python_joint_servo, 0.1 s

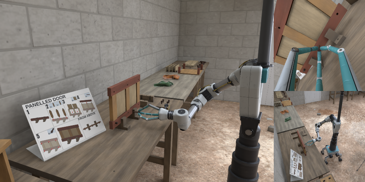R joints 57 16 -103 94 -38 -77 -73, 661 126 902, 98 19 -7, -7 -1 -100, 7, tips 0 -11 198, 8 5 199, -9 5 199. Torso joints 328. Base. Camera -79 1221 1439, 55 -79 -28, -82 -57 0
arm.servo_j([0.992, 0.282, -1.795, 1.643, -0.666, -1.339, -1.276])
arm.gripper.move(0.007)
arm.move_thumb(0.000, -0.011, 0.198)
arm.move_index(0.008, 0.005, 0.199)
arm.move_middle(-0.009, 0.005, 0.199)
torso.move(0.328)
base.move(0.000, 0.000, 0.000)

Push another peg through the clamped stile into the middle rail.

arm.servo_j([0.982, 0.215, -1.808, 1.508, -0.739, -1.313, -1.203])
arm.gripper.move(0.027)
arm.move_thumb(0.000, 0.010, 0.190)
arm.move_index(-0.021, -0.012, 0.184)
arm.move_middle(0.021, -0.014, 0.183)
